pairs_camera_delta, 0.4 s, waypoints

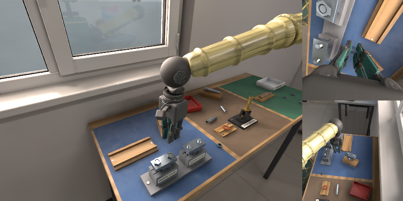R 70 120 554, 1 86 51, -60 -40 69, 15. Camera 465, -1 -86 -51

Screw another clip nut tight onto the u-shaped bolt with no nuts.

position x=+13 y=-31 z=-35 rotation rx=-1.0 ry=-43.2 rz=-25.3 grip=-6
